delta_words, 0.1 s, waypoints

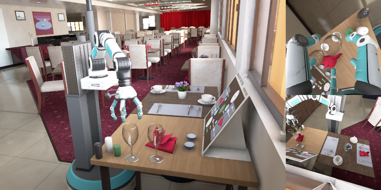R -89 429 1035, 6 99 -16, 26 14 95, 112, tips 0 -65 146, 61 -20 147, 37 52 147, -38 52 147, -61 -20 147. Base. Camera 659, -1 30 95, 100 4 0

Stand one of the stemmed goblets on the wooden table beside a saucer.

R right 4 down 60 near 9 ccw 1 open 1t500500500i500500500m501501499r499500500l499500500 B500500500
